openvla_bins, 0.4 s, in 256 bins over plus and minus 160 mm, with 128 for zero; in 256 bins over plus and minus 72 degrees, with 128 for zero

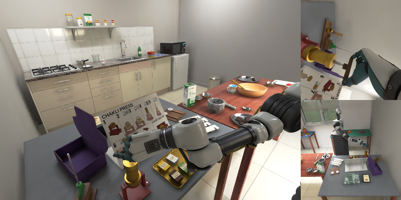R -72 161 497, -60 13 79, -73 30 -61, 59, tips 14 -4 124, 16 96 127, 6 45 63, -10 43 56, -22 42 51. Base. Camera 594, -5 -91 -41

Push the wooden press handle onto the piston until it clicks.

129 134 131 128 128 128 116 128 128 128 128 128 128 128 128 128 128 128 128 128 128 128 128 128 128
